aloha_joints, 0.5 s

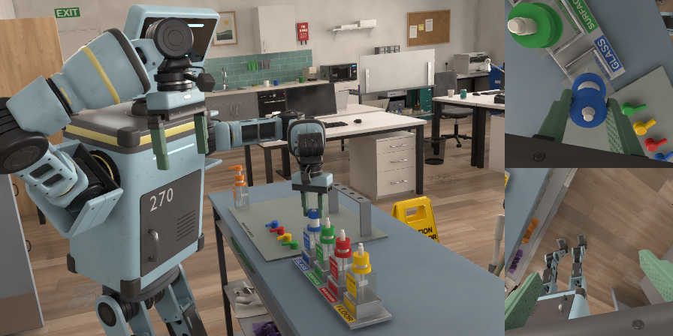R joints 146 50 -96 101 -55 112 -124, 361 -269 1335, 0 0 -100, 0 -100 0, 110. L joints 99 58 -90 119 -92 90 149, 390 266 1027, -1 1 -100, -100 4 1, 37. Torso joints 504. Base. Camera 886 -922 1515, -49 84 -25, 87 48 -9
[1.727, 1.011, -1.568, 2.081, -1.598, 1.571, 2.603, 0.34, 2.550, 0.871, -1.679, 1.760, -0.957, 1.948, -2.157, 1.00, 0.504, 0.000, 0.000, 0.000]

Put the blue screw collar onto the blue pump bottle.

[1.714, 0.995, -1.576, 2.081, -1.627, 1.582, 2.618, 0.25, 2.549, 0.870, -1.679, 1.760, -0.957, 1.948, -2.157, 1.00, 0.504, 0.000, 0.000, 0.000]
